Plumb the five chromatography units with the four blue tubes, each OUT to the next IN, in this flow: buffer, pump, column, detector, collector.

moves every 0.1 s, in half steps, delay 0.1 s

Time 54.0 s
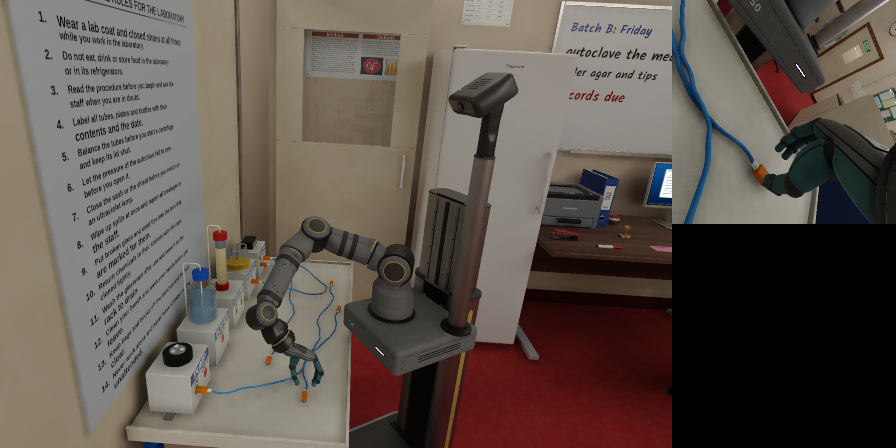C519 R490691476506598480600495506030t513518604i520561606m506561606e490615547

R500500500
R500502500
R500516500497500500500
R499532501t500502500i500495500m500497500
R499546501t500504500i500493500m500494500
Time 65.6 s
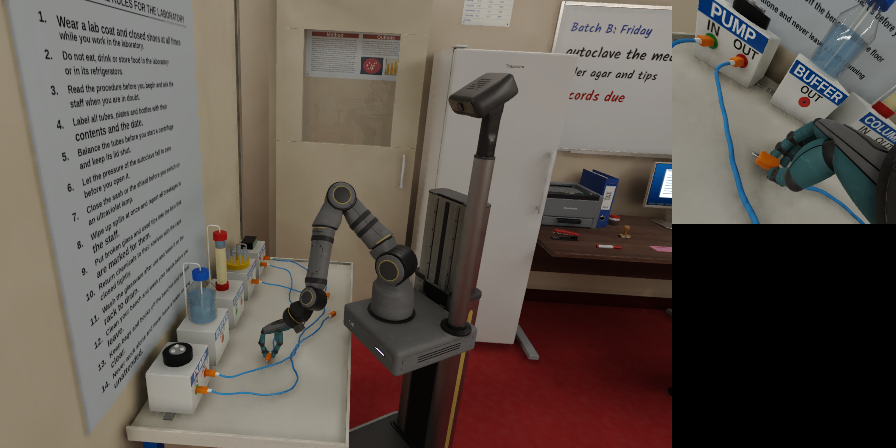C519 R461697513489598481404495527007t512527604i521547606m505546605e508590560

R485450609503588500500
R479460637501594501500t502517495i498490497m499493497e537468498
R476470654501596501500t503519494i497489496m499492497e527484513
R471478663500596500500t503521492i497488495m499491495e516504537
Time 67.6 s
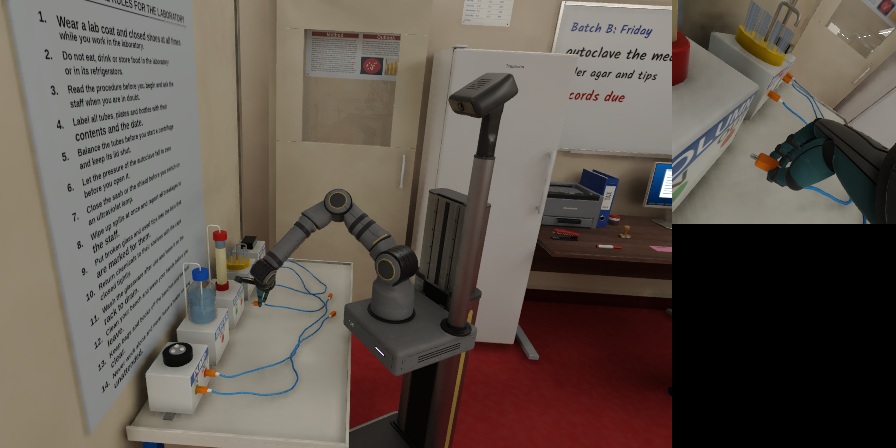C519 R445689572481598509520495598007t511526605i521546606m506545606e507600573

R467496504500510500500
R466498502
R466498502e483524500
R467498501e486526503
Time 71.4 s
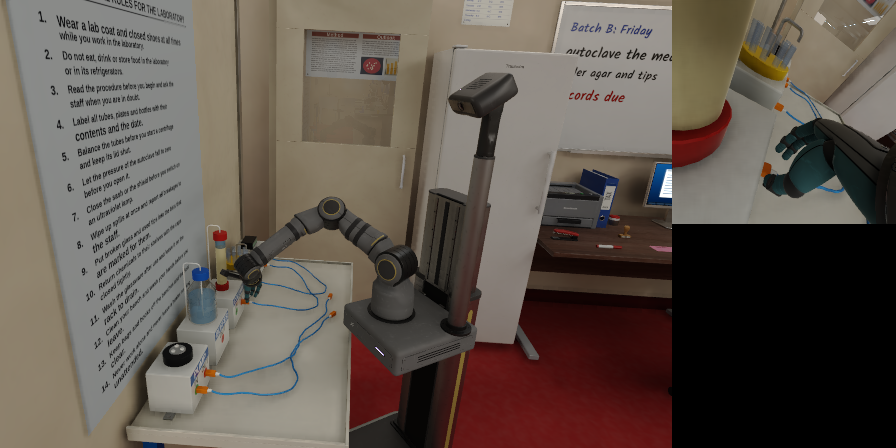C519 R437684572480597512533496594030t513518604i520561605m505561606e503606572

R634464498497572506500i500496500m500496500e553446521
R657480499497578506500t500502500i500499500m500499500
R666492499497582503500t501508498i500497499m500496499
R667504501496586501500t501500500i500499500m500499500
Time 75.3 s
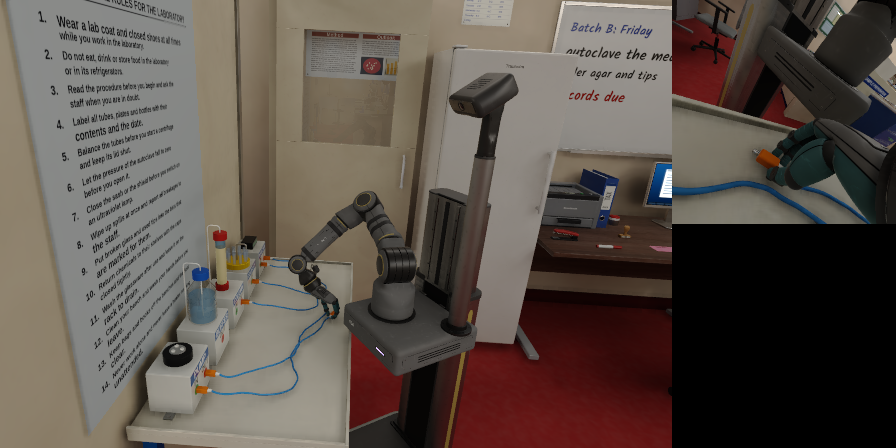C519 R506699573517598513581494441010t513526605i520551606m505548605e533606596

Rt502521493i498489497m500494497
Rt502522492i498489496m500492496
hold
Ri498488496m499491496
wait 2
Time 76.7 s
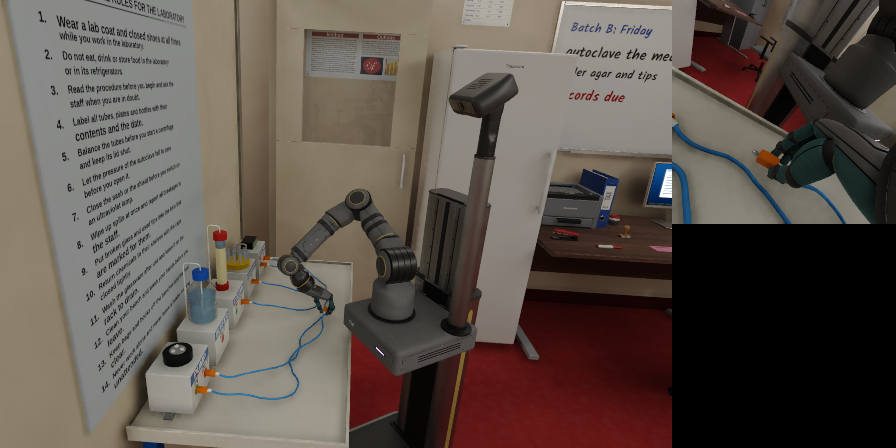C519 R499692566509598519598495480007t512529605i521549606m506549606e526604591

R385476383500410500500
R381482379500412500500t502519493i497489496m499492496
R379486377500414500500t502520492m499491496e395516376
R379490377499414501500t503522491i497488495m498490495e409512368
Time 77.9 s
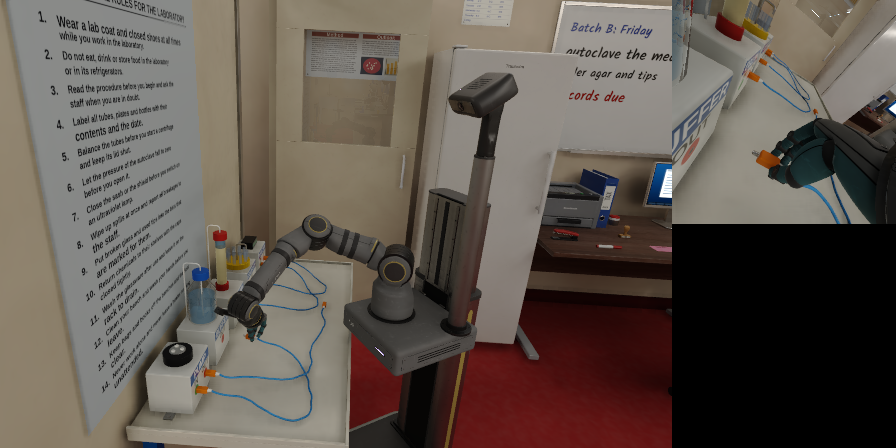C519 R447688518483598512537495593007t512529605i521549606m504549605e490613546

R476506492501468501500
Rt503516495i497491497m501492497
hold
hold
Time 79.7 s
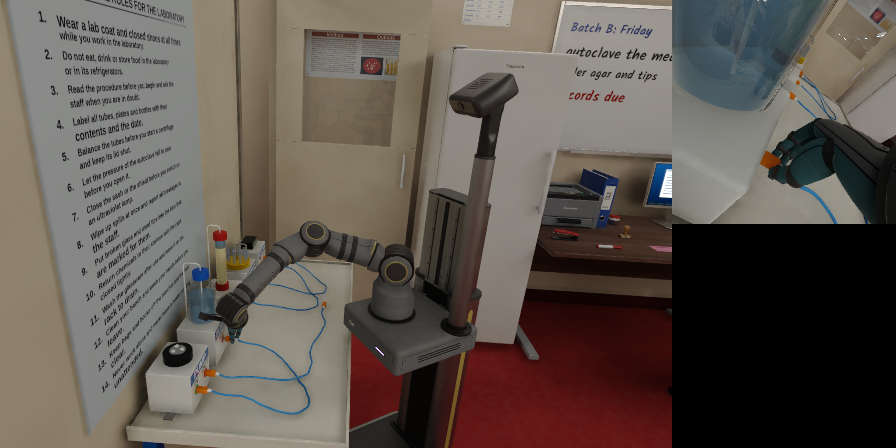C519 R434689517481598509518494598007t511529605i520549606m506548606e489617541

R472498497t503521492i498487496m499490495
Rt504522491i497487495
R480498497
hold
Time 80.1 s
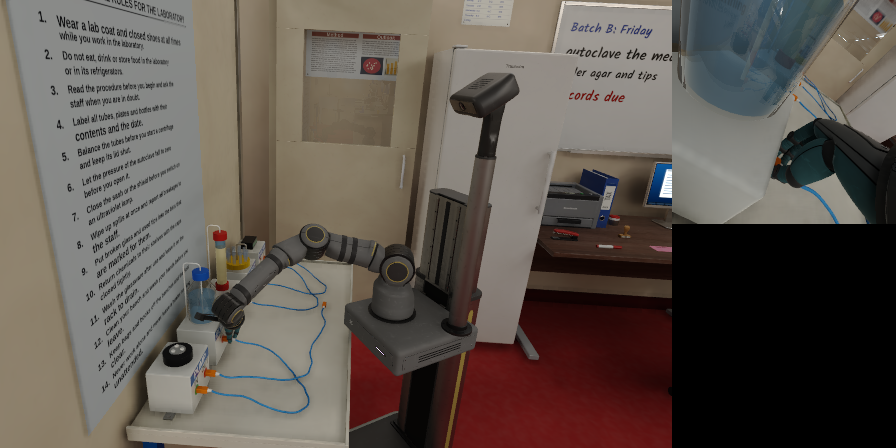C519 R432689517482598509519494598007t511530605i521550607m505549606e489618539

hold
hold
R494498503t504521492
R503498506t503513495i498492497m500494497
R504498507t502499499i500502499m500504499
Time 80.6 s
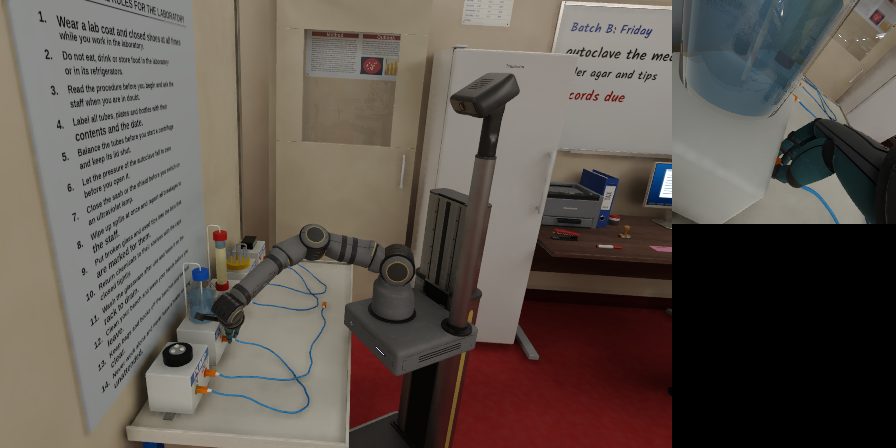C519 R432689517482598509519494598007t511530605i520550606m505549606e489619539

Rt502489500i500510499m500511500
Rt502488500i500511499m500512500
Rt502489500
Rt500495500m500503500
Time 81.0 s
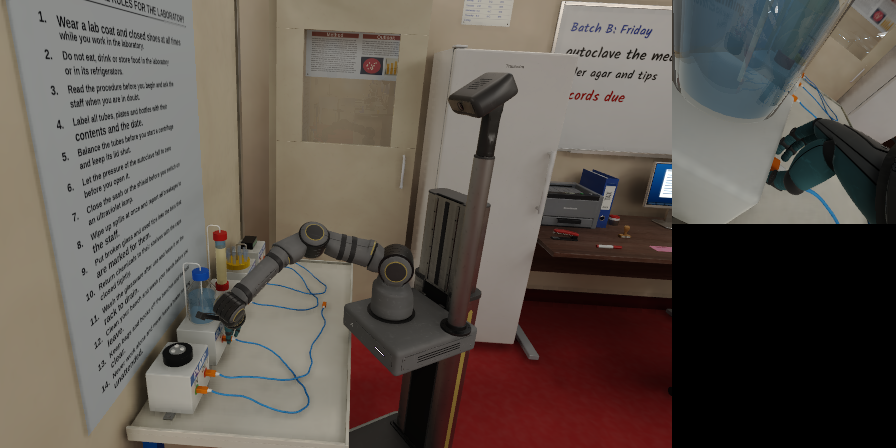C519 R432689518481598509518495598026t513520605i520559605m505559605e489617541

Rt500499500i500501500
R500498500
R503486500500508503500
R511472506500516503500
R533458523501530507500e510468519
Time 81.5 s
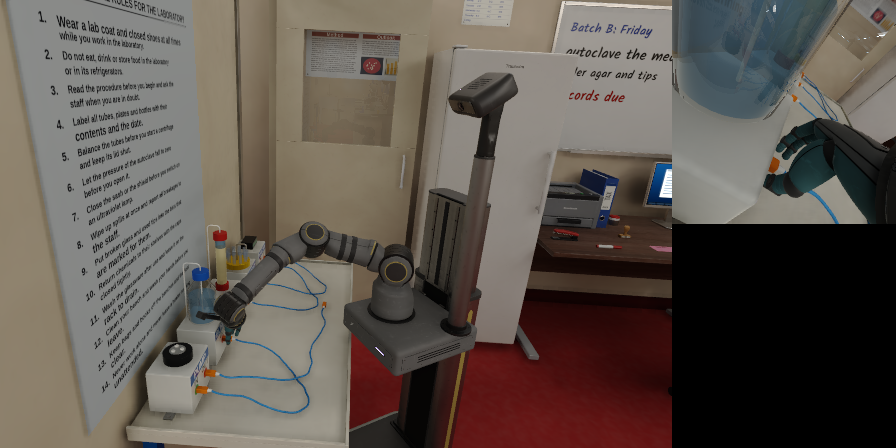C519 R432688518480598509519495598031t513518605i520561605m505561605e489617541

R560450545501540507500t500503500i500498500m500497500e519450543
R592454573503550509500t500505500i500496500m500495500e531438570
R615464597501556507500i500496500m500496500e542434593
R629480614500558506500t500505499i500498500m500498499e554436606
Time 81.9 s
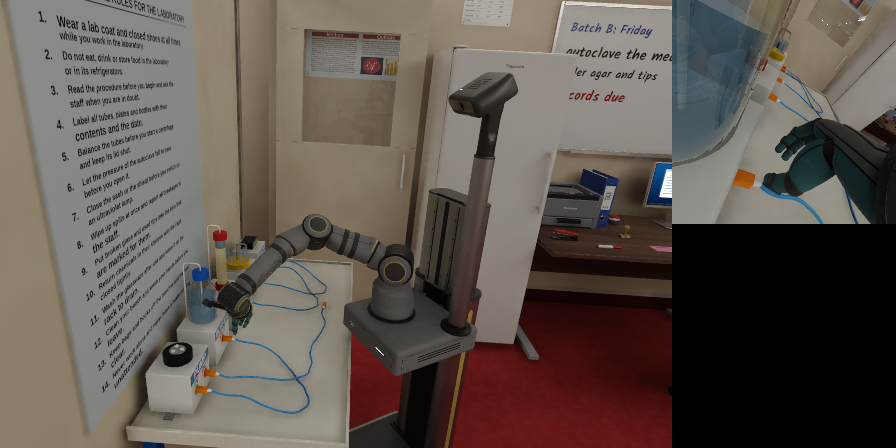C519 R439682523478597513536496593026t513520605i520559605m505558605e491611546

R636490624498558504500t500501500i500499500m500499500
R636500630500558503500t500505499i500498500m500497499
R635506631499558501500t501511497i499494499m500494498
R632512634497558500500t500499500i500499500m500501500
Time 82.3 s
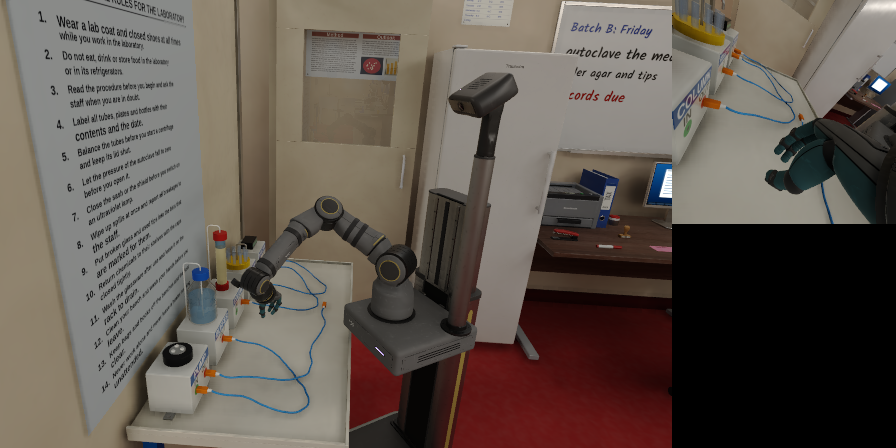C519 R458679541479596518561498579020t513524604i520557605m505556605e500601562

R629516637496560498500
R624520638494564497500
R622524638494570497500m500501501e603472567
R616530635494576494500
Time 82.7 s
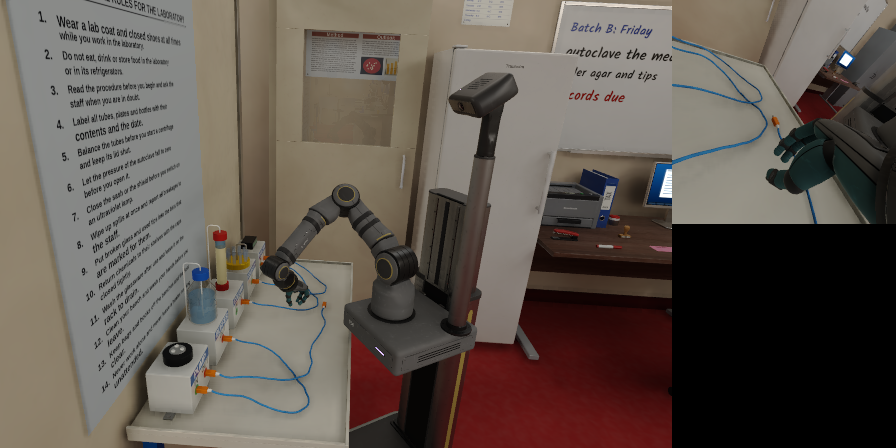C519 R478681561485596522582500557019t513524604i520555605m505556605e514595577

R608534627494582494500
R588538606495582491500
R565540582495578491500
R540534553496564493500
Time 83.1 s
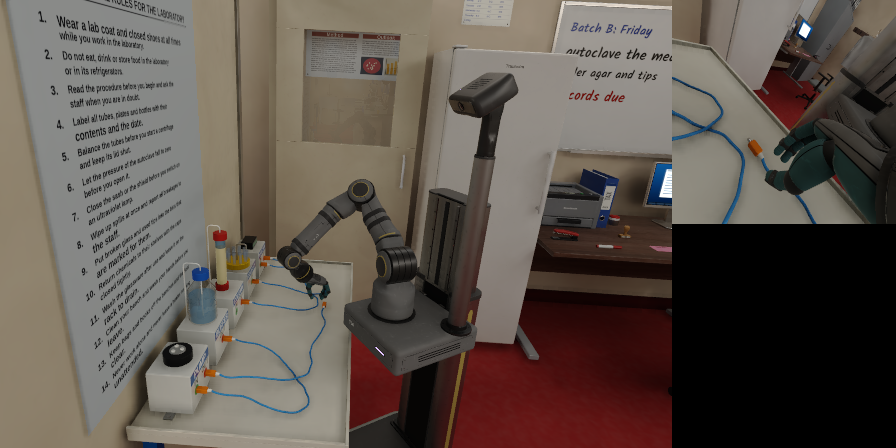C519 R494686581497597522598499519020t513523604i520556605m505556605e528594585

R521528530497550494500
R510516513499530496500
hold
hold
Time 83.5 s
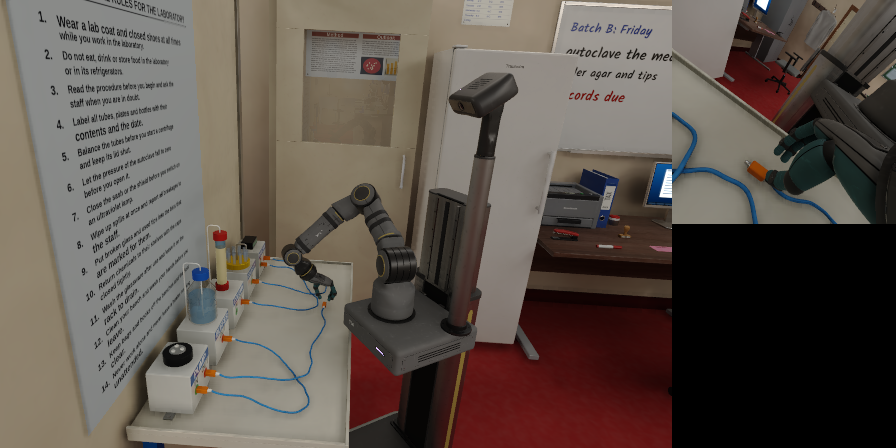C519 R500691588507598520599495490020t513523604i520556605m505556605e530599590

hold
hold
R499518499
R497534497
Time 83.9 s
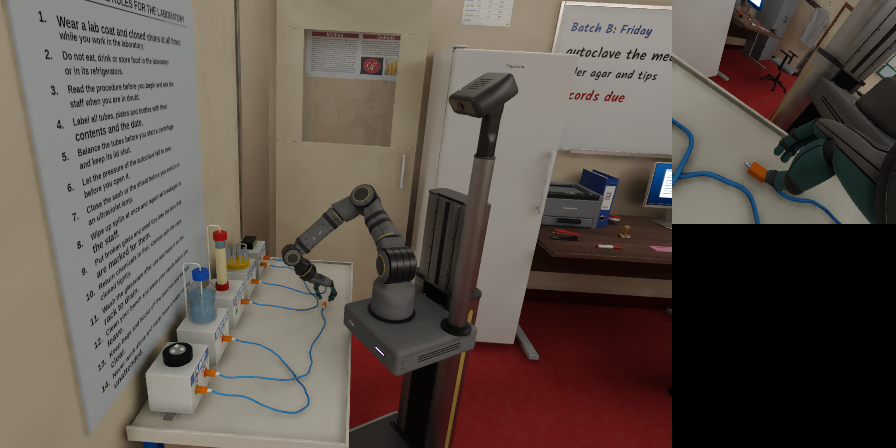C519 R500691588508598519599495487020t513523604i520556605m505556605e530599590

R497548497
R496548498
R497536500
R499522499
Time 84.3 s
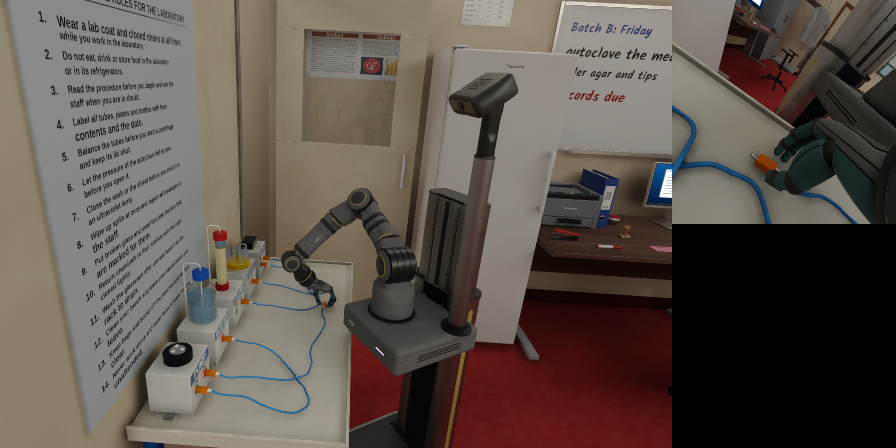C519 R500698588508598519599495487020t513523604i520556605m505556605e528603592

hold
Rt500502500i500498500m500497500
Rt500505500i500496500m500495500
Ri500496500
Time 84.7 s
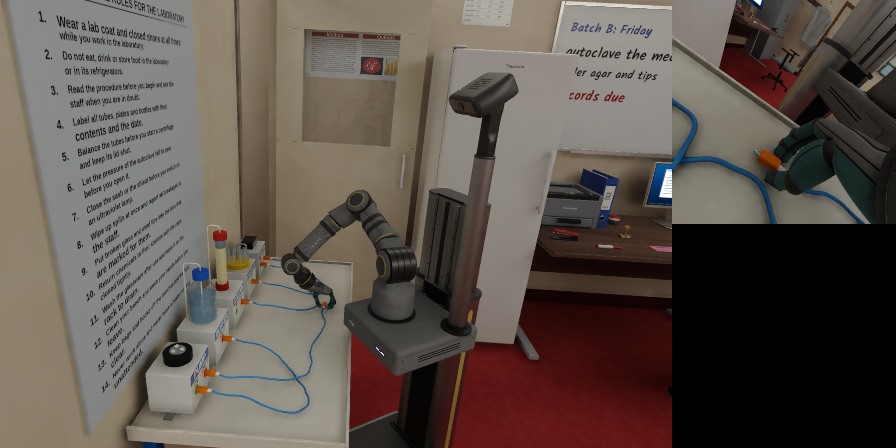C519 R500700588508598520599495487019t513523604i520555605m505555605e527605592

Ri500495500m500495500
Rt500504500i500495500m500495500
Rt500502500i500497500m500495500
Rt500499500i500501500m500495500
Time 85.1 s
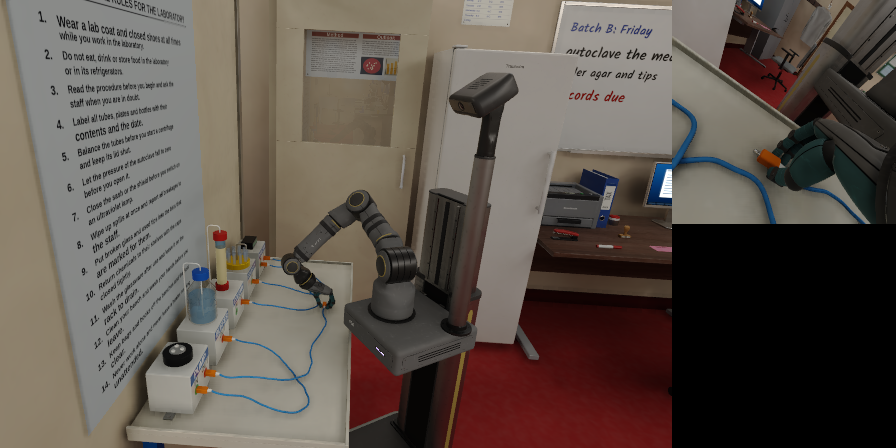C519 R500700588508598519599495487010t513527605i520550606m506550605e527605592

Rt500503499i499497499m500499500
Rt501511497i499493498m499497498
Rt502519494i498490497m499494497
Rt502520492i498490496m499492496
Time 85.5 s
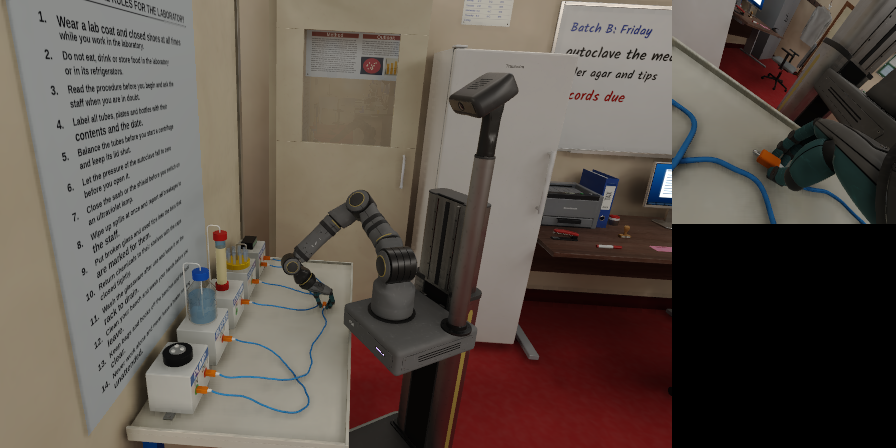C519 R500700588508598519599495487008t513528604i520549605m505548605e527605592

Ri498489496
hold
hold
R497490497501492501500
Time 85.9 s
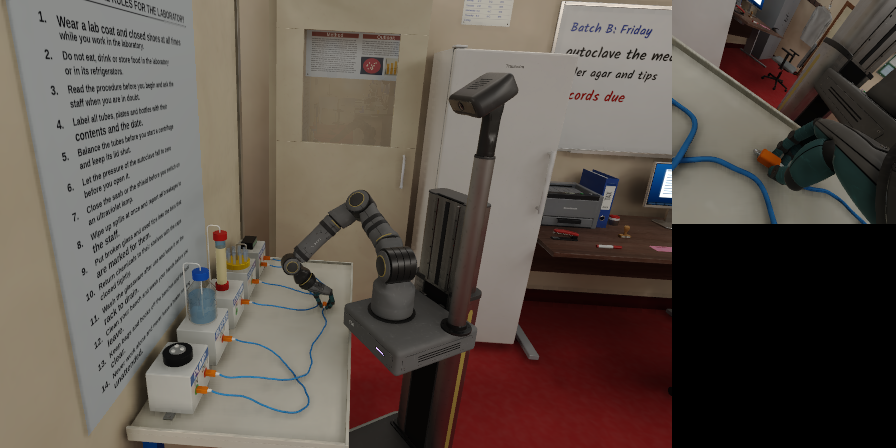C519 R500700588508598520599495487007t513529604i520549606m505548604e527605592

R493480496501482501500
R482462487501462504500t502516495i498491497
R465450475500446506500t501513496i499492497m500495498e494456470
R437446455497428508500e480458461
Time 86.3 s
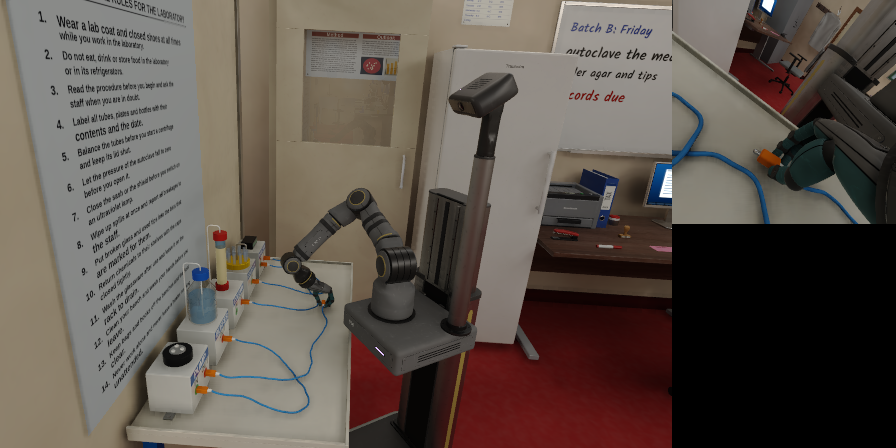C519 R498697587504598521600496498007t513529604i520550606m505548604e527603591

R409450437497416508500m500494498e461468457
R384460423496410510500e446486455
R369470412494410508500e434500455
R360480409494412508500
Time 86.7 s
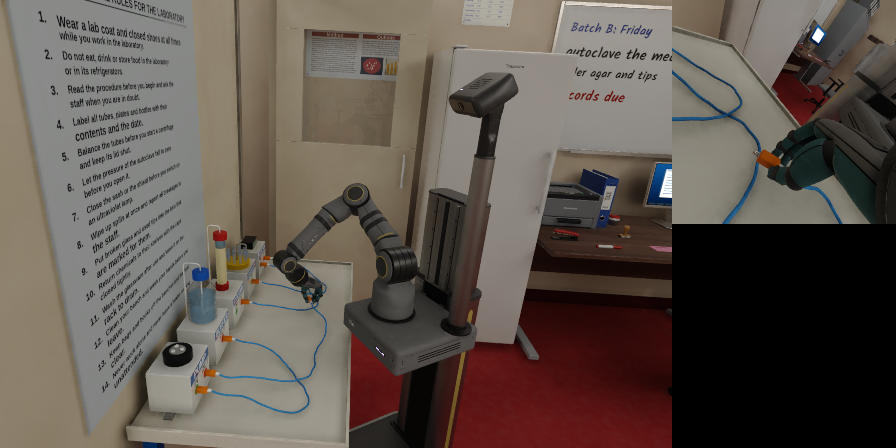C519 R485689578492598518592501540008t512528604i521549605m505548605e523598586

R358486407493412507500t502516494i498491497m499493496
R358494412493410507500t502518493m499492496
R360498418490410507500t502520492i497490496m499491496
R374504432491412505500
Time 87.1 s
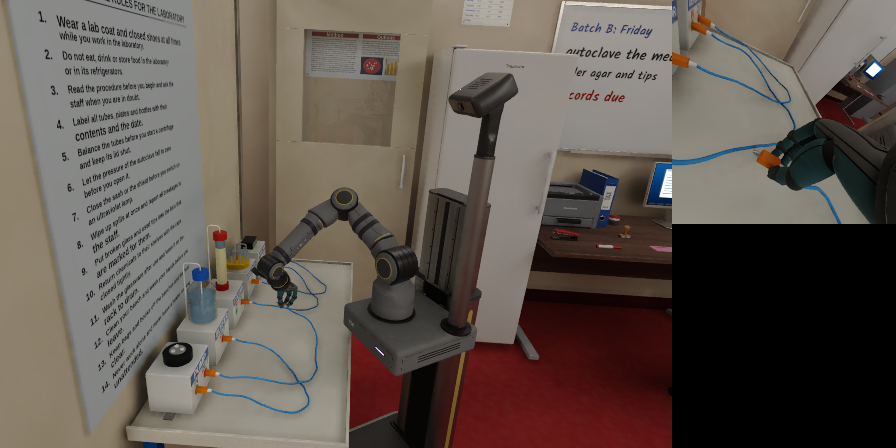C519 R463687564482598508564506576007t512528604i521549605m505548605e512600579

R392508448490420504500
R420510469493434504500i498489496
R445508483494450503500
R469506494
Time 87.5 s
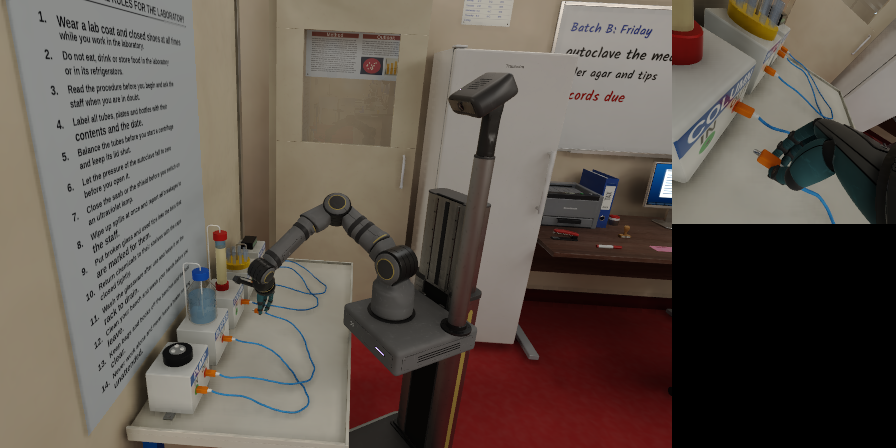C519 R447688556480598495529510595007t512529604i520549605m504548605e506604575

R484504498499484501500t502517494i498490497m500493497
Rt502514495i499492497m500494497
hold
hold
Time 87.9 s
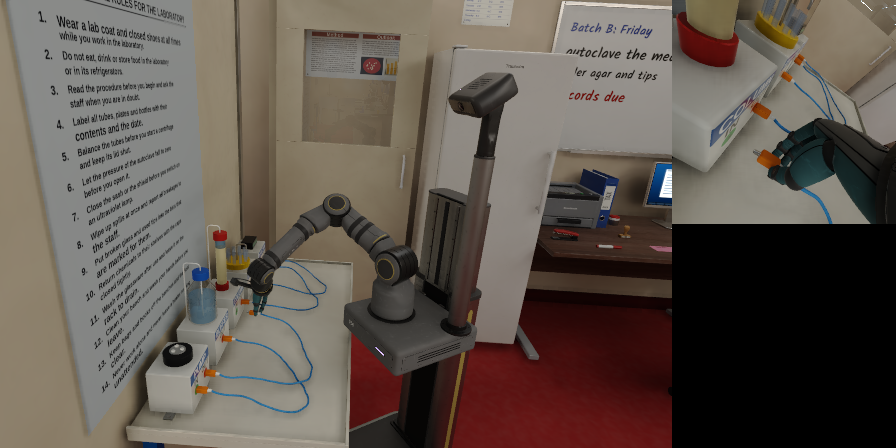C519 R444689555480598492519512597007t512528604i520549606m505548605e506604575

hold
R482498501499496501500
R465498504499492501500
R455498505
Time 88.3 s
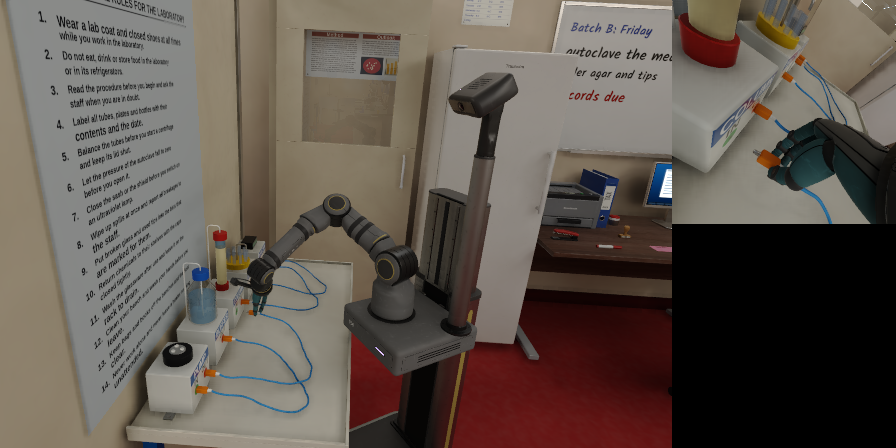C519 R444689555479598492518512598007t512528604i521549605m505548605e506604575

R456498503
R463498502
R470498501
R475498497
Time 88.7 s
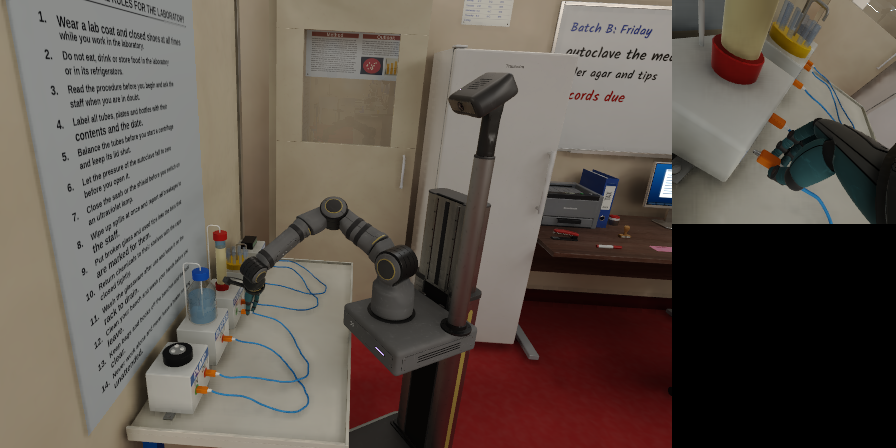C519 R438689556480597491516512598007t512528604i521549605m505548605e504607574

R476500495
R472498494
R469498494t503516495i498491497m500493497
R472498494t503518493i497490496m500492496
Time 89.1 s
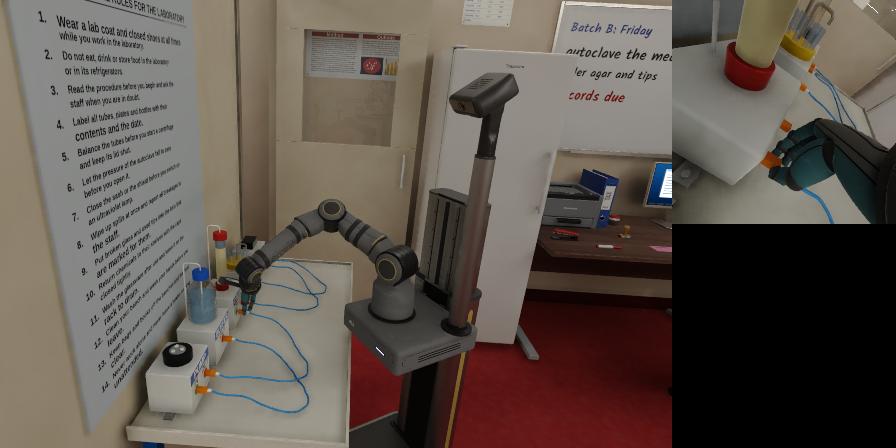C519 R435689556480598491516512598007t511529604i521549606m504548605e502608573

Rt504519493i497488496m501490496
hold
hold
hold
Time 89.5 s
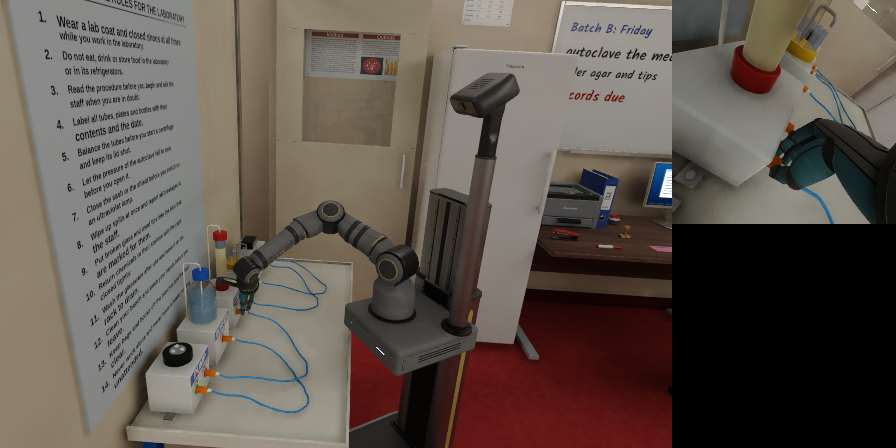C519 R434689555481598491516512598007t512530604i521550606m505549605e501610572

R492500500t503518493m500490495
R501500504t502511496i498493497m500495497
R503500506t502498500i499503499m501504499
Rt501489500i500509499m501511500
Rt501488501i500510500m501512501
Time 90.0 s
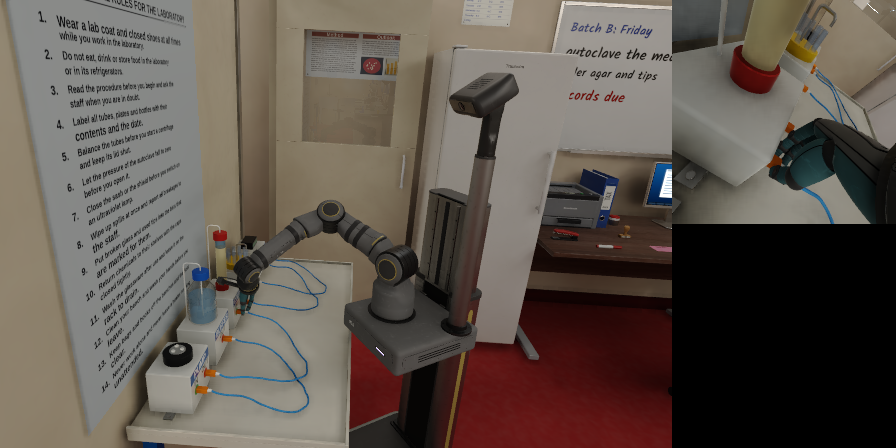C519 R433689556480598491516512598009t512529604i520551606m505550605e501609572

Rt501489500i500508500
Rt500495500m500503500
Rt500499500i500501500
R501498499t500499500i500502500m500501500
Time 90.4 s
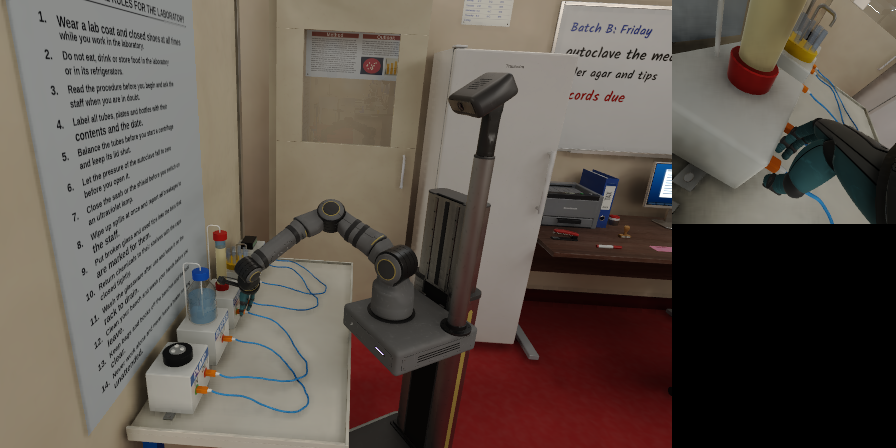C519 R434689556479597491516512598031t513517604i520561605m506561606e502609573

R503488500t500494500i500507500m500507500e504486496
R507474502501500501500t500488500i500512500m500512500
R523454503t500487500i500513500m500513500
R541436505501500504500
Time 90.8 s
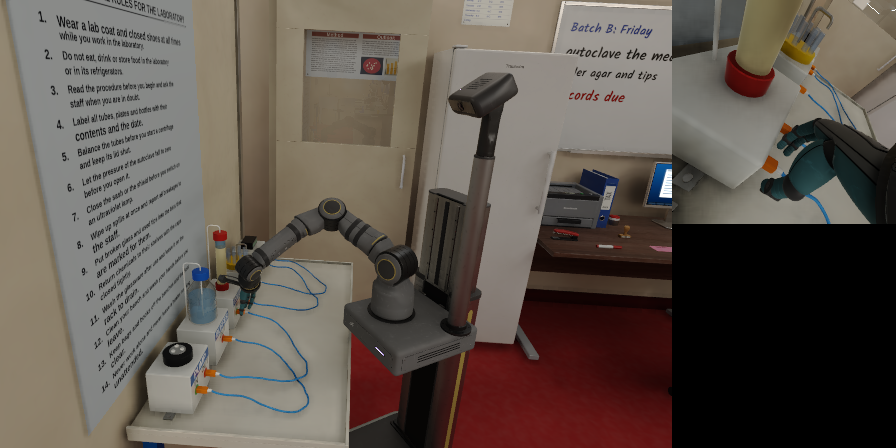C519 R434687556479597491515512598047t513510604i520570605m506569605e503607573

R568420504501500504500i500504500
R589410500501500504500
R595414495
R588422490501500499500
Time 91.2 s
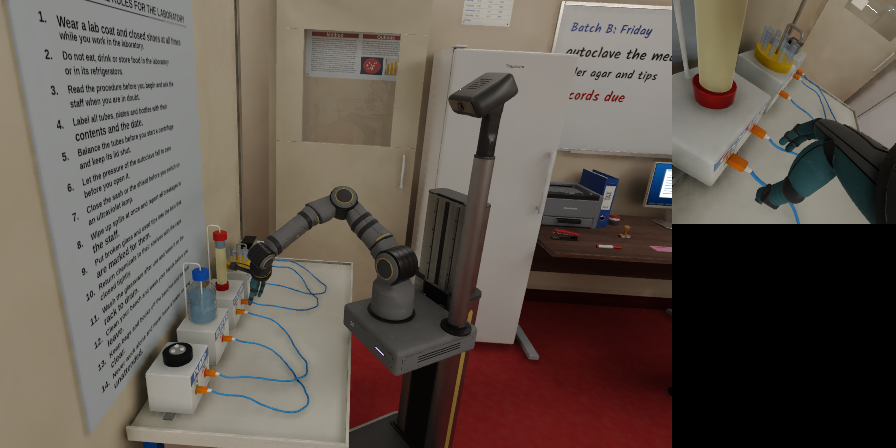C519 R444675557476597492515512598060t513503604i520576605m506576605e511598575

R565440490500500494500
R544456491499500493500
R524474493499500493500
hold
